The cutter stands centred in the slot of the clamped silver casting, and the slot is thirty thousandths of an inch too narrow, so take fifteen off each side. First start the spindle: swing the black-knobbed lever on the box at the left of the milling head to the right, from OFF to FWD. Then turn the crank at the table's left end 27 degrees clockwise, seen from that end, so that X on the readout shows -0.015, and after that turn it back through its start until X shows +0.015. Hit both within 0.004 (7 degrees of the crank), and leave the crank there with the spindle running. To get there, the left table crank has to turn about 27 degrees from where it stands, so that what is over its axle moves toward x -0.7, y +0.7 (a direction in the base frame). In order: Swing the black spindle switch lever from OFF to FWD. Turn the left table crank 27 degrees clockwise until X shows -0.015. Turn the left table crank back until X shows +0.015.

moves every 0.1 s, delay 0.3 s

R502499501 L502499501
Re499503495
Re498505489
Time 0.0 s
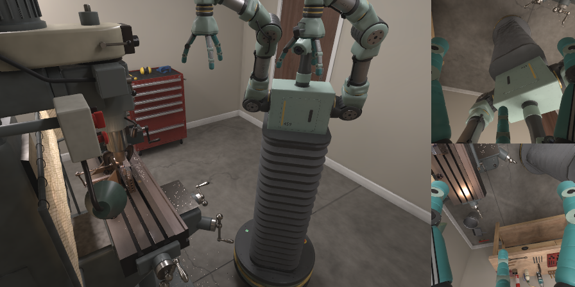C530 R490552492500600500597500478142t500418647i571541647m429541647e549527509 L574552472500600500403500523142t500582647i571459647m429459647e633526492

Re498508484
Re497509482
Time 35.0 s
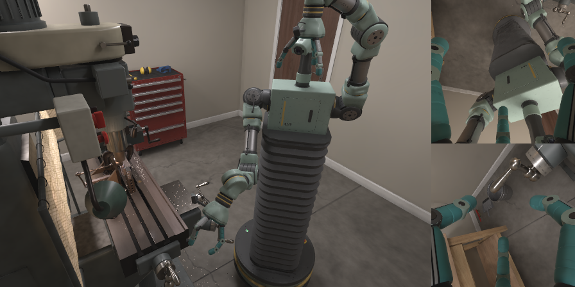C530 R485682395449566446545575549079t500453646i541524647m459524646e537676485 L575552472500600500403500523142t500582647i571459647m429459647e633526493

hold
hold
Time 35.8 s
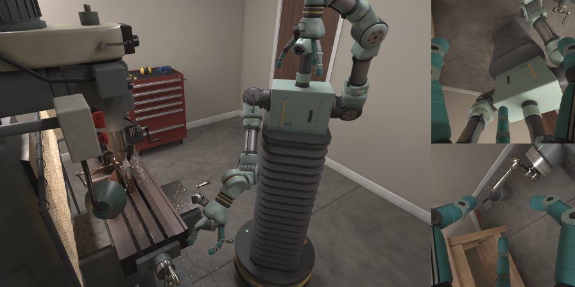C530 R485682395449567445545575549079t500453646i541524647m459524646e537676485 L574552472500600500403500523142t500582647i571459647m429459647e633526492

hold
hold
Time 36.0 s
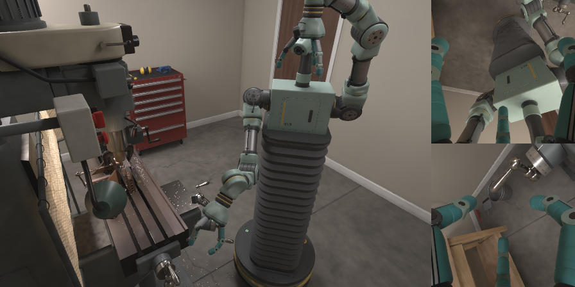C530 R485682395449567445545575549079t500453646i541524647m459524646e537676485 L574552472500600500403500523142t500582647i571459647m429459647e633526492

hold
hold
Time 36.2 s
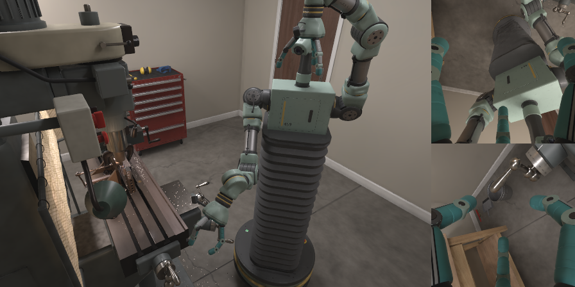C530 R485682395449567446545575549079t500453646i541524647m459524646e537676485 L574552472500600500403500523142t500582647i571459647m429459647e633526493

hold
hold
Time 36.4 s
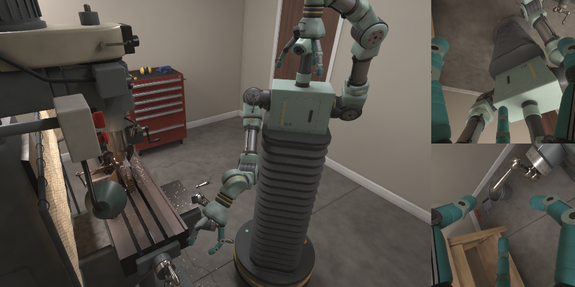C530 R485682395449567446545575549079t500453646i541524647m459524646e537676485 L574552472500600500403500523142t500582647i571459647m429459647e633526493

hold
hold
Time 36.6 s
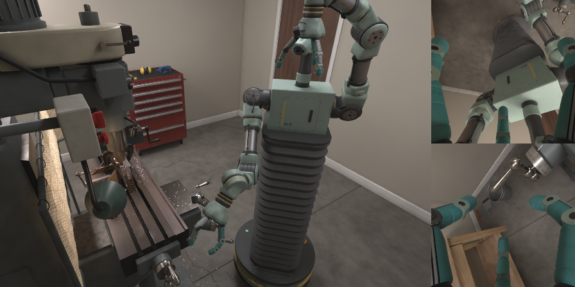C530 R485682395449567446545575549079t500453646i541524647m459524646e537676485 L574552472500600500403500523142t500582647i571459647m429459647e633526493

hold
hold
